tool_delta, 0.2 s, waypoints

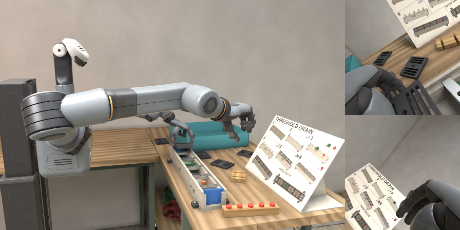R 208 236 834, 39 87 31, 68 -50 54, 31, tips 17 23 124, 26 71 124, 6 70 124, -13 40 66. L 53 458 1400, 4 99 -13, -98 1 -21, 73, tips 17 -2 124, 28 -91 125, 6 -91 124, -14 -43 56. Base. Camera 565, 0 21 98, 100 0 0

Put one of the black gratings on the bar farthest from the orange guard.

R500500499t500500500i499499500m500500500r500500500 L498502503500500499485t501478499i499510500m500512499r500500500 B500500500
